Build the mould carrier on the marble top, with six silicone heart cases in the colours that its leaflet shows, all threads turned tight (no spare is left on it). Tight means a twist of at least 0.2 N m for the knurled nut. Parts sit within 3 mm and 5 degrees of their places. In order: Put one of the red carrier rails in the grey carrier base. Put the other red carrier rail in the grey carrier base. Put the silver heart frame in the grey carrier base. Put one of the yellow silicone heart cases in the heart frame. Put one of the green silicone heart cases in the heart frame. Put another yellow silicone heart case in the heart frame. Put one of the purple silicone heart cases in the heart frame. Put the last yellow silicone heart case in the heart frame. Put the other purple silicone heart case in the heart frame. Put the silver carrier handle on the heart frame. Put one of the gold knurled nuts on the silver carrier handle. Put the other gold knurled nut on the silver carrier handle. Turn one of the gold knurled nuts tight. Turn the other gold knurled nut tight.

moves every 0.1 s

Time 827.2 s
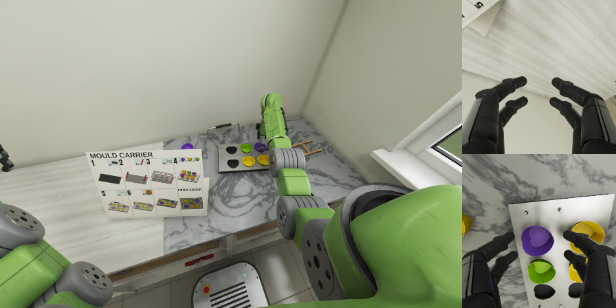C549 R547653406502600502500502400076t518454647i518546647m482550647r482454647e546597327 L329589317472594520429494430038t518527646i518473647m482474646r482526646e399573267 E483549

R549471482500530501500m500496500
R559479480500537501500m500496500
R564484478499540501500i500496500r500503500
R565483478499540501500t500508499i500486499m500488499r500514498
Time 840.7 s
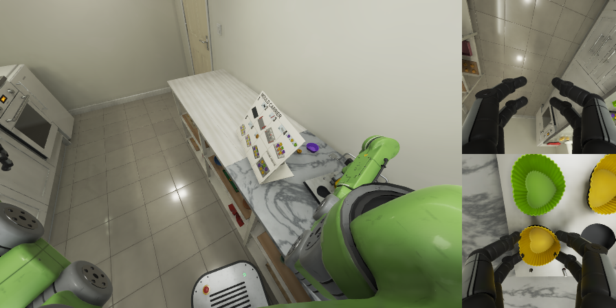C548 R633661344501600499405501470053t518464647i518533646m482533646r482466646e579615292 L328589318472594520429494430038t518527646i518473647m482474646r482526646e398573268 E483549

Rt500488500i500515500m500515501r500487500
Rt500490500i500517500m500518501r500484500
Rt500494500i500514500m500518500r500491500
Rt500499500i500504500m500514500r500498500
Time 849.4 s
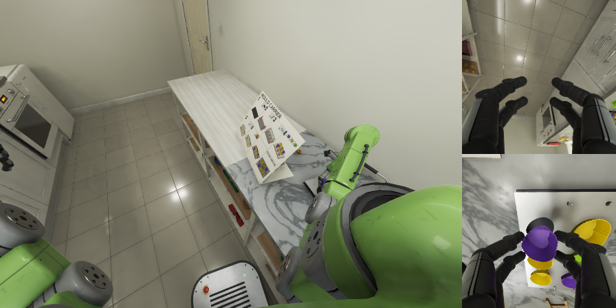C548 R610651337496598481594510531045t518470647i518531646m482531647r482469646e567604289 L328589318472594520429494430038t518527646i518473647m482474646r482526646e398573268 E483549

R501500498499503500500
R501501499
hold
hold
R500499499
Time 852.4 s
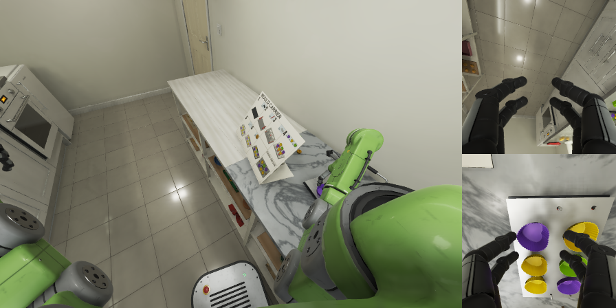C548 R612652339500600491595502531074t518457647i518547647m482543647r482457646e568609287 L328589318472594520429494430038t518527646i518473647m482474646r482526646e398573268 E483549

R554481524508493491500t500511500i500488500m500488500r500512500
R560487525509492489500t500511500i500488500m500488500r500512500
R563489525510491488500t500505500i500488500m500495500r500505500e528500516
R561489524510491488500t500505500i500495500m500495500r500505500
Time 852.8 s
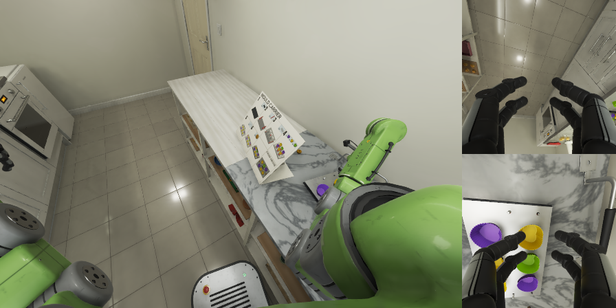C549 R638643351514599503590486542042t518473647i518531647m482528647r482472646e580608296 L328589318472594520429494430038t518527646i518473647m482474646r482526646e398573267 E483549

R559488524510492488500i500494500r500503500
R551489521508493488500t500504499i500495499m500494499r500506499
R540492516506494490500t500511496i500484495m500484495r500516495
R524495509505496494500t500499500i500499500m500500501r500500501
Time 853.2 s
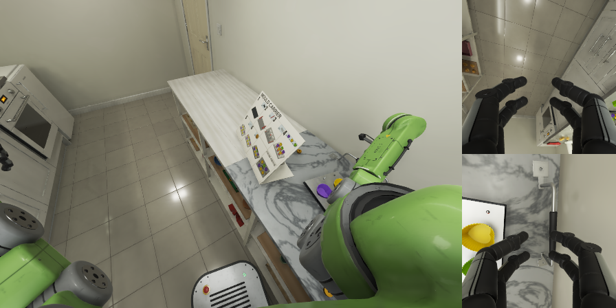C548 R659639360527595515582470548028t518478645i518522646m482521645r482479645e589605301 L328589318472594520429494430038t518527646i518473647m482474646r482526646e398573267 E483549

R510497504t500497501m500504501r500496501
R502499500502500498500t500494502
hold
hold
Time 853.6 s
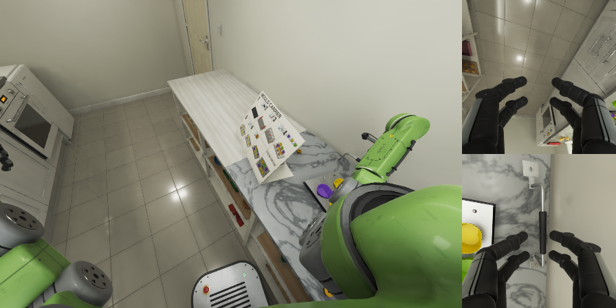C548 R662639361529594518581466548034t518475646i518525647m482524646r482476646e590605301 L328589318472594520429494430038t518527646i518473647m482474646r482526646e398573268 E483549

R504505501
R509513504
R512518506500501500500
R511518506500501499500
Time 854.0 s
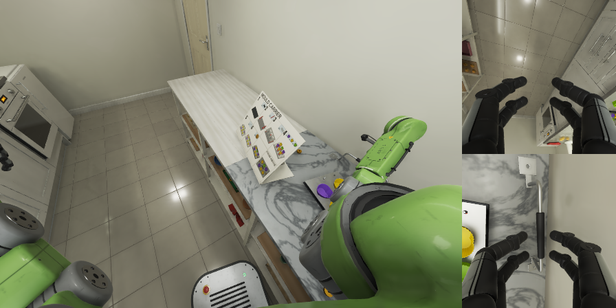C548 R665643363529594517581466548034t518475646i518525647m482525646r482475646e592605302 L328589318472594520429494430038t518527646i518473647m482474646r482526646e398573268 E483549

R508517504
R506516502
R503512500
R501505500
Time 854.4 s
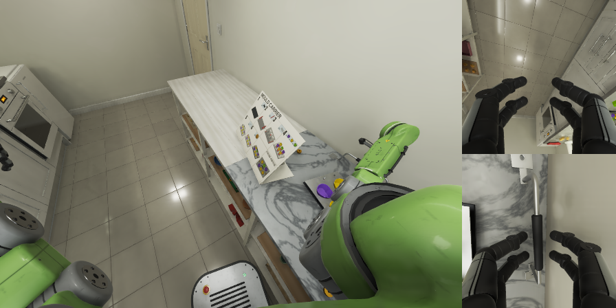C549 R667649364530594517581466548034t518475646i518525647m482525646r482475646e593606303 L328589318472594520429494430038t518527646i518473647m482474646r482526646e398573267 E483549

hold
hold
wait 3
R500500499
hold
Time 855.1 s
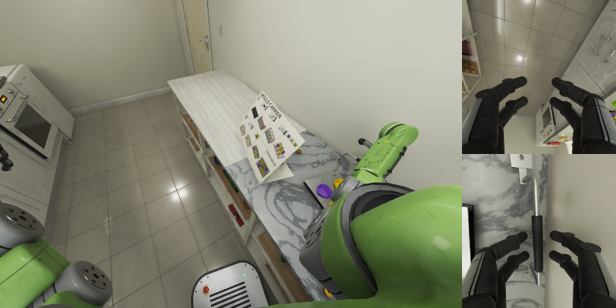C549 R668650365530594517581465548034t518475646i518525647m482525646r482475646e593606303 L328589318472594520429494430038t518527646i518473647m482474646r482526646e398573267 E483549

hold
R500499499i500499500
Rt500506500i500494500m500494500r500505500
Rt500511500i500489500m500489500r500511500
R500499499t500505499i500492498m500492498r500507499
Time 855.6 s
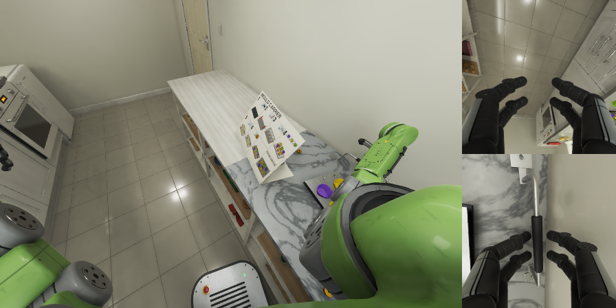C549 R668650365530594517581465548020t518483646i518518647m482518647r482482646e593606303 L328589318472594520429494430038t518527646i518473647m482474646r482526646e398573267 E483549

Rt500516493i500475489m500475489r500524490
Rt500499500i500497500m500497500r500502500
Rt500507498i500491497m500491497r500510496
Rt500520491i500474487m500474487r500528486
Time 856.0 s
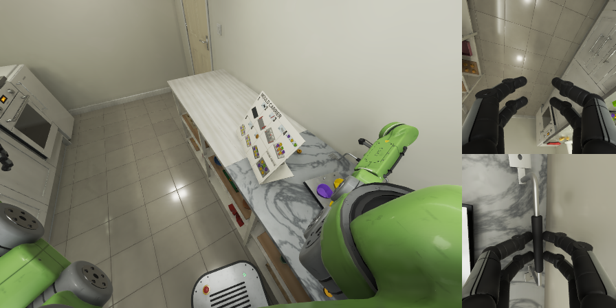C549 R668650365530594517581465548012t518485645i518512645m482513645r482485645e593606303 L328589318472594520429494430038t518527646i518473647m482474646r482526646e398573267 E483549

Rt500532481i500459471m500459471r500543470
R496490497i500460471
R490477493t500528483i500462473m500462473r500540473
R482465487500501500500t500526485i500463475m500463475r500538475
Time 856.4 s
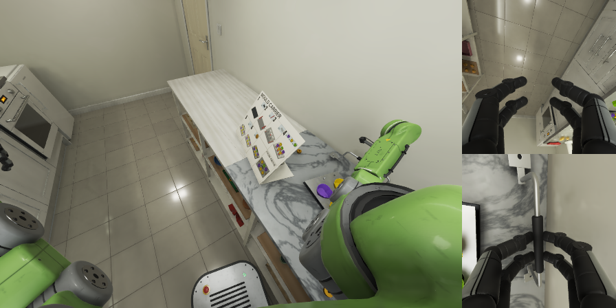C549 R665645363530594517581465548009t518487645i518512644m482512644r482487645e592606302 L328588318472594520429494430038t518527646i518473647m482474646r482526646e397573267 E483549

R474460479500502500500i500464476m500464476r500537476
R466465468500504501500t500525486m500464477r500536477
R460477457500506501500i500465477m500465477
R457492449499507501500e465516467 Le500501501
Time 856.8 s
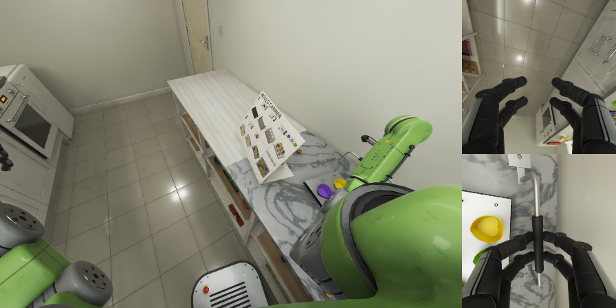C549 R651634350532593516583464542009t518487645i518512645m482512644r482487645e584610294 L328589318472594520429494430038t518527646i518473647m482474646r482526646e398573267 E483549

R456501446499508501500t500524487i500465478m500465478r500535478
R456505445499509502500
R457508446499510502500
R463506453499508501500
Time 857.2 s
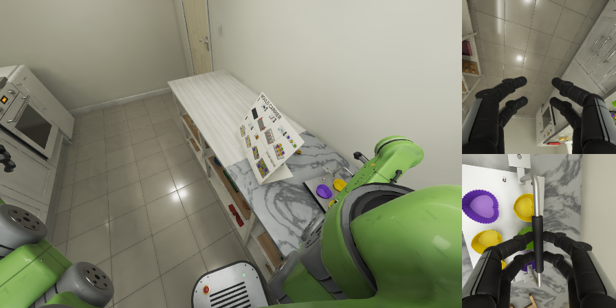C548 R636637331533594513587465533009t518487645i518512645m482512644r482487645e567620279 L328590318472594520429494430038t518527646i518473647m482474646r482526646e398574268 E483549

R471504464499506501500
R482502477499504501500
R493501489
hold
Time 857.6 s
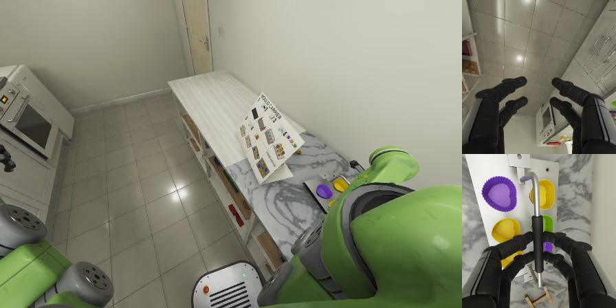C548 R627638321533594511589465528009t518487645i518512645m482512644r482487645e559622271 L329590318472594520429494430038t518527646i518473647m482474646r482526646e398574268 E483549

hold
hold
hold
R500505500501501497500
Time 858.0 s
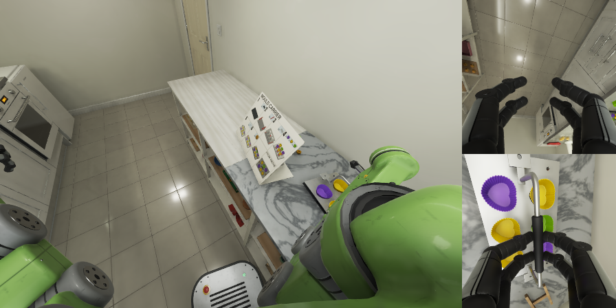C548 R627639320533594511589465528009t518487645i518512645m482512644r482487645e559622271 L328590318472594520429494430038t518527646i518473647m482474646r482526646e398574268 E483549

R500511500501501494500
R501512500
R501507500
hold
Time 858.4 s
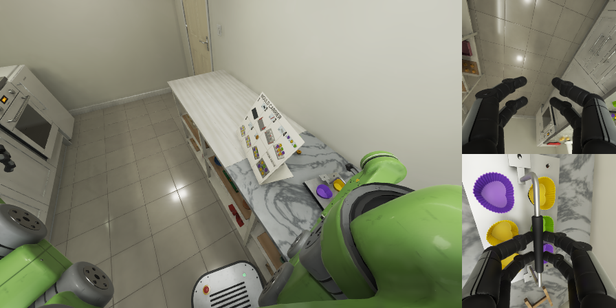C548 R628643321538592511588460527009t518487645i518512645m482512644r482487645e557626270 L328590318472594520429494430038t518527646i518473647m482474646r482526646e398574268 E483549

R500501500
hold
R499501500
R499502499
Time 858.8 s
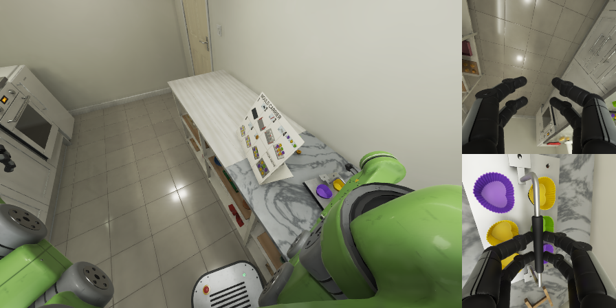C548 R628643321538592511588460527009t518487645i518512645m482512644r482487645e557627270 L328590318472594520429494430038t518527646i518473647m482474646r482526646e398574268 E483549

R499502498500500500500
R500502498
R501501498
hold
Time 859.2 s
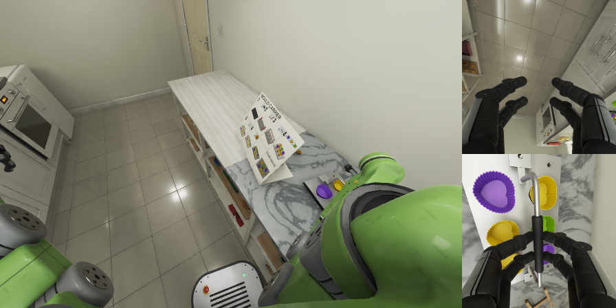C548 R627644320538592511588460527009t518487645i518512645m482512644r482487645e556627269 L328590318472594520429494430038t518527646i518473647m482474646r482526646e398574268 E483549

R502500499
hold
R500500500
hold
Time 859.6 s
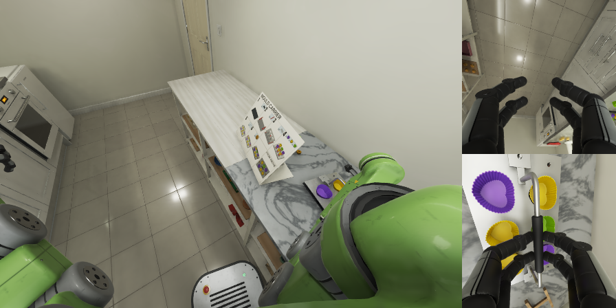C548 R628644321538592511588460527009t518487645i518512645m482512644r482487645e556627269 L328590318472594520429494430038t518527646i518473647m482474646r482526646e398574268 E483549

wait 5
R501500499
hold
Ri500466478r500534479
hold
hold
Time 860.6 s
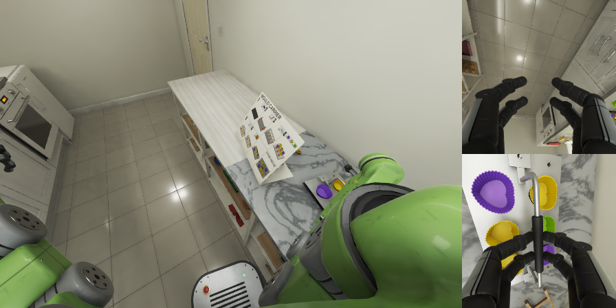C548 R628644321538592511588460527009t518487645i518512645m482512644r482487645e556627269 L328590318472594520429494430038t518527646i518473647m482474646r482526646e398574268 E483549

R501502499
R501504499
R501504500
hold
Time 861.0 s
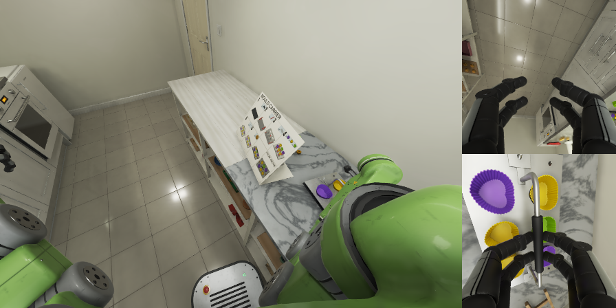C548 R628646321538592511588460527009t518487645i518512645m482512644r482487645e556628269 L328590318472594520429494430038t518527646i518473647m482474646r482526646e398574268 E483549

R499500500
hold
R499500499
R499501498
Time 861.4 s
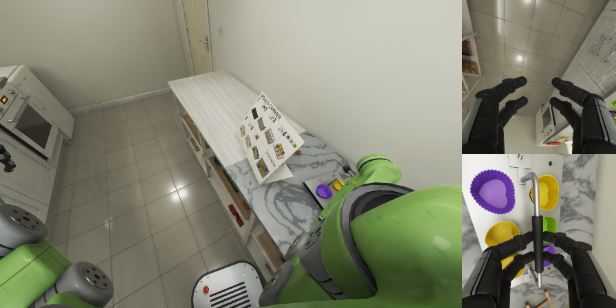C548 R628646321538592511588460527009t518487645i518512645m482512644r482487645e556628269 L328590318472594520429494430038t518527646i518473647m482474646r482526646e398574268 E483549

R500501498
R501501498
hold
R502501499
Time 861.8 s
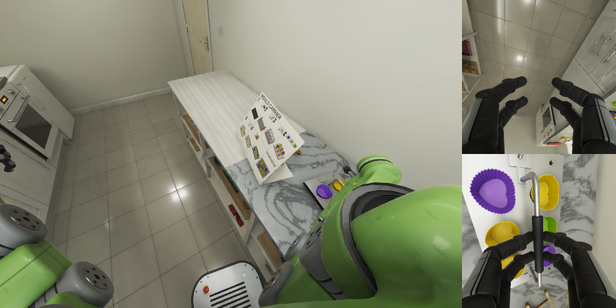C548 R628646321538592511588460527009t518487645i518512645m482512644r482487645e556629269 L328590318472594520429494430038t518527646i518473647m482474646r482526646e398574268 E483549

R501501499
R500502499t500518491i500473484m500472484r500527485
Rt500506498i500490496m500490496r500510497
R501502500500500500500t500499500i500500501m500500501r500499500
Rt500499500i500501500m500501500r500499500
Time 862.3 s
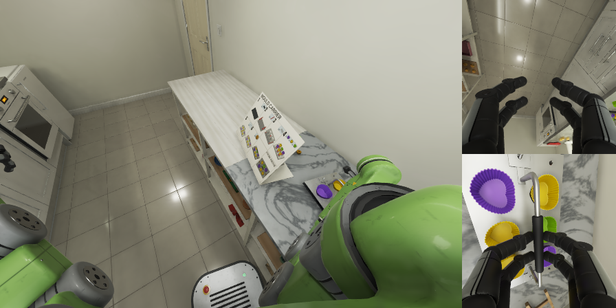C548 R628646321538592511588460527011t518486645i518513645m482513645r482486645e556629269 L329590318472594520429494430038t518527646i518473647m482474646r482526646e398574268 E483549

Rt500498500i500501500m500501500r500499500
Rt500498500i500501499m500501499r500498500
Rt500496500i500503500m500503500r500496500
R500500499t500498500i500503500m500503500
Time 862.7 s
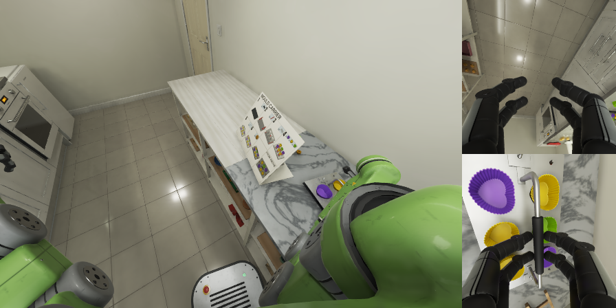C548 R628647321538592511588460527017t518483645i518515645m482515645r482483645e556629269 L328590318472594520429494430038t518527646i518473647m482474646r482526646e398574268 E483549

Rt500498500i500504500m500504500r500497500
Rt500498501i500505501m500504501r500497501
Rt500497501m500504501r500497501
Rt500497501i500504501m500504501r500497501
